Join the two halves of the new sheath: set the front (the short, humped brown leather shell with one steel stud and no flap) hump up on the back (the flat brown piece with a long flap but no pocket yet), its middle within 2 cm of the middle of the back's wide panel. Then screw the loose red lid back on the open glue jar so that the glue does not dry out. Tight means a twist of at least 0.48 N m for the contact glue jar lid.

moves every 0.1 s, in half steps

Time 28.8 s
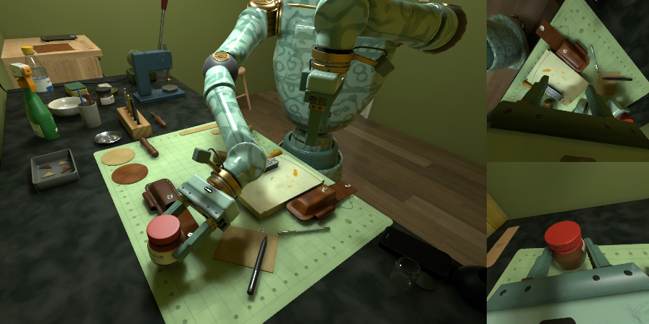C534 R469594322436535431427500568061e487547425 L539563367500600500455500411072e602516402

hold
hold
R503488503 L500498503500492500500
R504478504499498501500 L499498501500482500500
R510468506499494501500e471478506 L499498501500466500500
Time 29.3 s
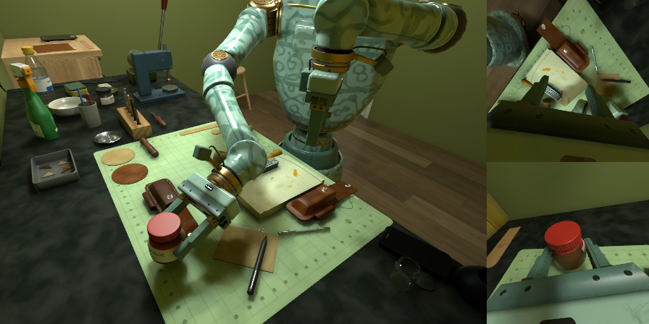C534 R470592322437534431426500567061e485547425 L539563367500600500461500408072e601516402

R521464513500490500500e461474511 L501500501500450500500
R532466518500486500500 L501498501500432500500
R543470524500480500500 L500496503500420500500
R554482532500476500500 L500498503500414500500
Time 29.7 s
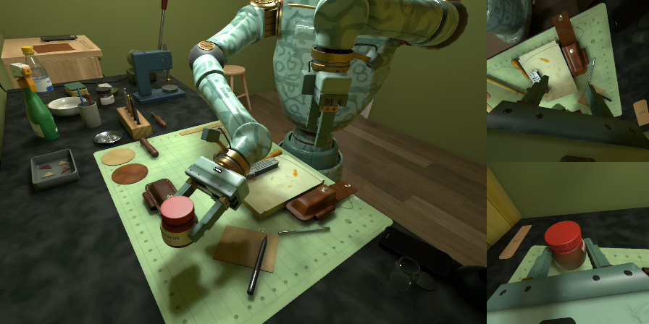C534 R477585326444534424419500559061e476542428 L539563367501600500508500400072e601514402

R565492539500472500500 L500498503501410501500
R575498542500470500500 L500498500500408503500
R579498543499468499500 L500498500499408501500
R579500546500468500500e474494520 L501498501500408500500
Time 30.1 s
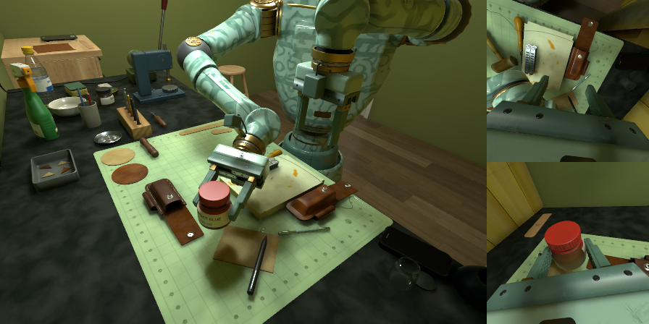C534 R492584335462534414408500540061e468541434 L539563367500600500570500428072e602511402

R581500548500468500500e480494517 L500498503501408501500
R582498549500468500500e484496515 L500498503501410501500
R582502549500468500500e487500512 L501498501500410500500
R581500548500468500500e489500509 L500498500500412500500
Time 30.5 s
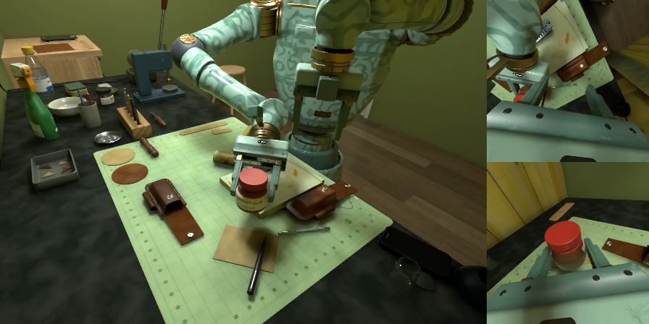C534 R509584345483534408402500518061e464540437 L539563367500600500599500489072e602508403

R582500549500468500500e492500506 L499500501501416501500
R582498549500468500500e495500506 L501498501501428501500e501504499
R579500549500468500500e497500503 L501498501500444500500
R572500545500470500500e499498501 L501498501500462500500
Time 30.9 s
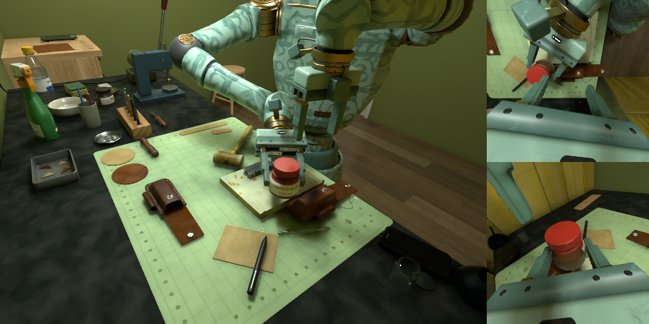C534 R526585356505535406400500494061e463540438 L539563367500600500591500542072e601508403

R563500540500472500500e500498500 L500498503500478500500
R552498532500476500500e500496500
R540498525499482499500e500498500
R526498515499488499500
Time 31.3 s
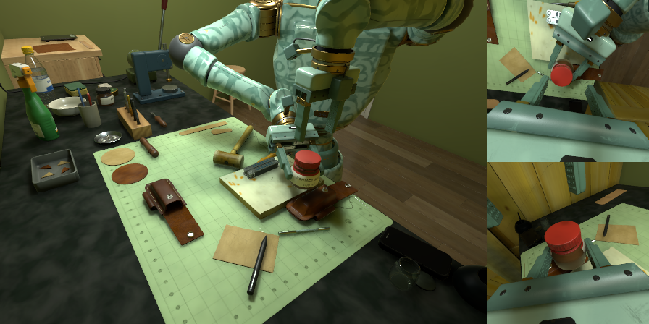C534 R536585363520534408402500478061e463540438 L539563367500600500586500550072e601507404

R518498510500492500500
R509498505
hold
hold
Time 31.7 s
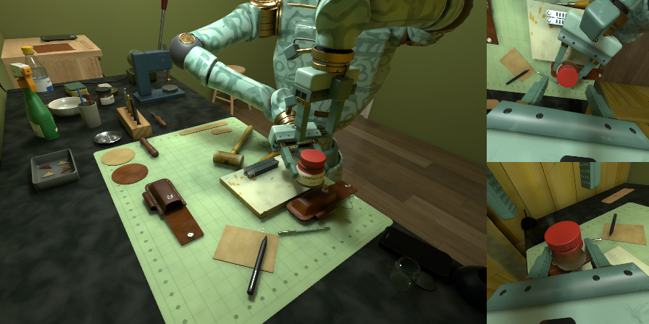C534 R540585364525534409404500474061e463539438 L539563367500600500587500550072e601507404

hold
hold
hold
hold
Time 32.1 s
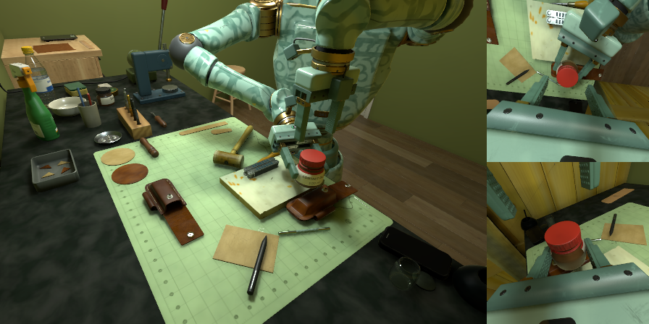C534 R539585364525534409404500474061e463539438 L539563367500600500587500550072e601507404

hold
hold
L501504499
L503510497
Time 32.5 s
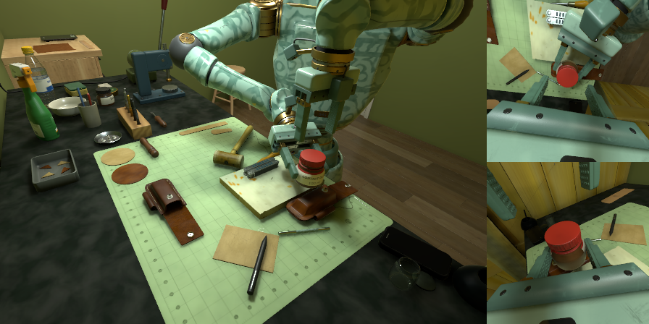C534 R539585364525534409404500474061e463539438 L539563367500600500587500550072e601507404

L503518497
L503524497
L503528497
L501530499
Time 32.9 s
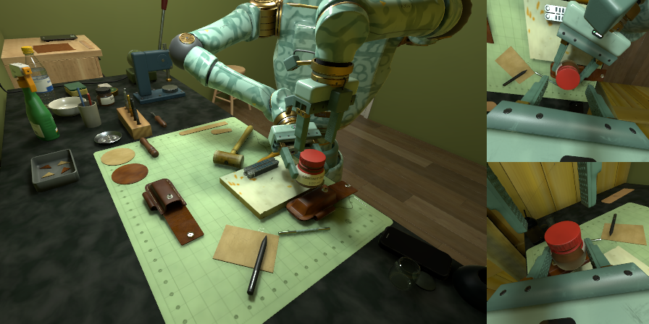C534 R539585364525534409403500474061e463539438 L539569366500600500587500550072e602510403

L500530500
L501528501
L500520503
L500512500
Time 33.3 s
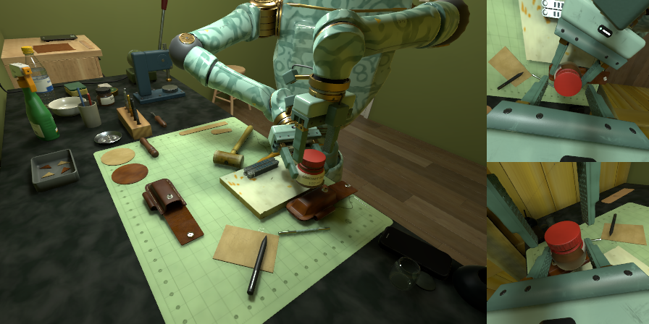C534 R539585364525534409403500474061e463539438 L539574366500600500587500550072e602514402

L499506501
hold
hold
L501498501500498500460
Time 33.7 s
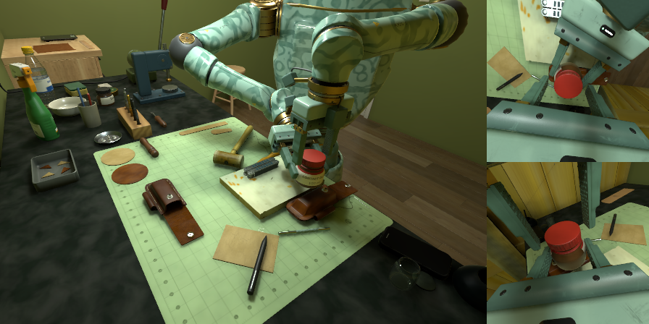C534 R539585364525534409403500474061e463539438 L539576366500600500587500550072e601514402

L501498501500498500460
L501498501500500500460
L500498500500500500490
L500498500500500500490
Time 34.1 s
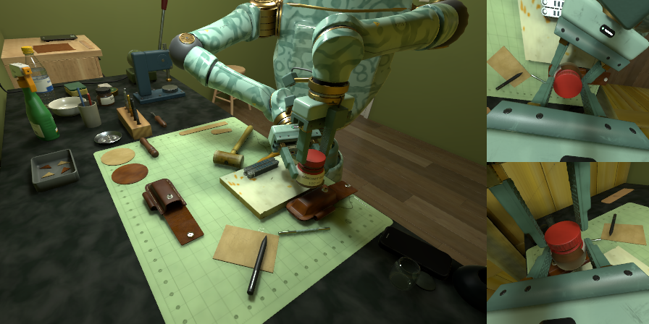C534 R539585364525534409403500474061e463539438 L539576366500600501586500551051e601514402

L500498500499500501490
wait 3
R500498503
hold
hold
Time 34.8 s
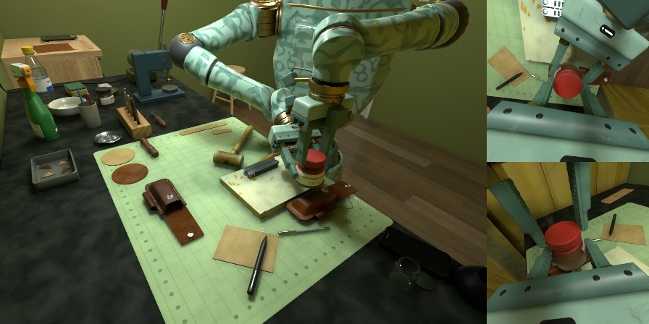C534 R539585364525534409403500474061e463539438 L539576366500600500586500551051e602514402

L499498501499522499500
L499498501499546499500
L500498500500570500500
L501498501499588501500
